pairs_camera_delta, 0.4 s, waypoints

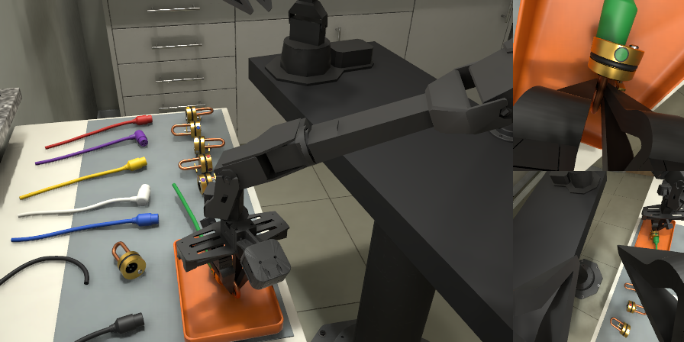R 0 -271 828, 49 86 -11, -70 32 -64, 42. L -34 168 724, -2 84 54, 88 -24 40, 5. Camera 566, 1 -83 -56

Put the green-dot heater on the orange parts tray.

R: rotation rx=-0.1 ry=-0.1 rz=+0.1 grip=-1 | L: position x=+0 y=+1 z=+1 rotation rx=+0.3 ry=+0.0 rz=+0.0 grip=+11
